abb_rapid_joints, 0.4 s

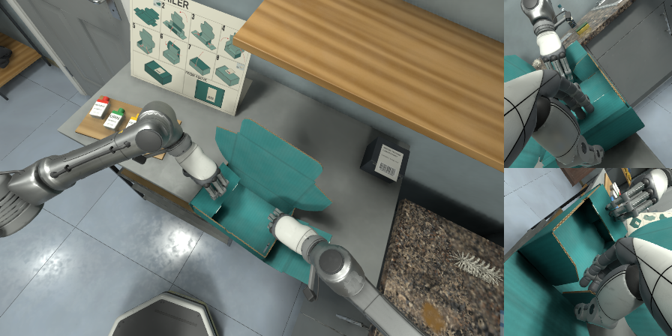R joints 87 74 -123 105 -23 4 79, 614 -264 51, 35 -10 -93, 27 96 0, 25, tips 15 31 134, 25 72 136, 7 71 135, -11 73 131. L joints 60 27 -42 82 96 -79 -53, 644 -13 79, -3 -14 -99, 29 94 -15, 49, tips 13 -18 134, 25 -84 135, 7 -83 135, -11 -85 131. Torso joints 771. Base. Camera 452 -132 738, 41 2 -91, 31 -94 12
T_ROB_R: MoveAbsJ [87.4,74.2,-123.0,105.4,-22.9,4.0,78.5], vmax, fine, tool0;
T_ROB_R: g_MoveTo 24.8;
T_ROB_R: Set_thumb [15.2,30.5,134.4];
T_ROB_R: Set_index [24.5,71.7,135.8];
T_ROB_R: Set_middle [6.7,71.2,135.4];
T_ROB_R: Set_ring [-11.2,72.5,131.3];
T_ROB_L: MoveAbsJ [59.7,26.6,-41.9,82.0,96.1,-79.4,-52.9], vmax, fine, tool0;
T_ROB_L: g_MoveTo 49.2;
T_ROB_L: Set_thumb [13.2,-18.0,133.9];
T_ROB_L: Set_index [24.8,-83.9,135.3];
T_ROB_L: Set_middle [6.7,-82.8,135.2];
T_ROB_L: Set_ring [-11.2,-84.5,131.3];
Set_torso [771.4];
Set_base [0.0,0.0,0.0];

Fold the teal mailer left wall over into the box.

T_ROB_R: MoveAbsJ [86.3,74.1,-122.1,104.9,-22.9,4.1,78.1], vmax, fine, tool0;
T_ROB_R: g_MoveTo 25.7;
T_ROB_R: Set_thumb [15.6,30.1,134.5];
T_ROB_R: Set_index [24.5,72.0,135.9];
T_ROB_R: Set_middle [6.7,71.2,135.2];
T_ROB_L: MoveAbsJ [59.8,26.2,-43.0,81.2,95.3,-79.7,-52.8], vmax, fine, tool0;
T_ROB_L: g_MoveTo 51.9;
T_ROB_L: Set_thumb [13.4,-17.8,133.9];
T_ROB_L: Set_index [24.9,-84.4,135.2];
T_ROB_L: Set_middle [5.7,-88.9,138.2];
T_ROB_L: Set_ring [-11.2,-84.5,132.0];
Set_base [0.0,0.1,0.0];
